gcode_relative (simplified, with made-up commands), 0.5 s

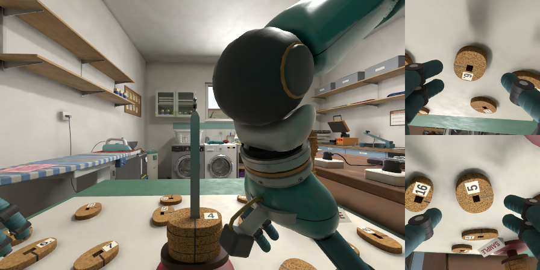R 381 -131 70, 30 -35 -88, 85 53 8, 66, tips 0 -42 145, 12 41 146, -12 41 147. L 425 326 71, 41 -17 -90, 21 97 -10, 62, tips 0 40 145, 12 -39 147, -12 -39 147. Base. Head -1 0. Camera 192 -2 233, 100 -2 0, -2 -100 0

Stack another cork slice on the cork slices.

T1 G91 G1 X15.4 Y-13.4 Z-29.9 A0.0 B0.0 C-0.6 S65.7
T2 G91 G1 X0.0 Y0.0 Z0.0 A0.0 B0.0 C0.0 S61.8
